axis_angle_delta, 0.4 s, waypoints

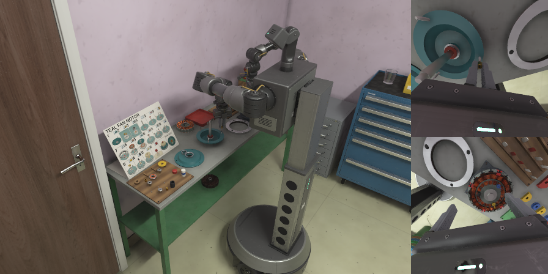R 419 -361 184, 0 0 -100, 73 -68 0, 110. L 448 -59 79, 0 0 -100, -61 -79 0, 11. Base. Camera -494 1378 1121, 50 -67 -55, -80 -60 0

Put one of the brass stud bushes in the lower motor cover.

right position: 0.0 0.1 -0.1
left position: 0.0 0.1 -2.6; gripper: 0.8
base: 0.0 0.0 0.0
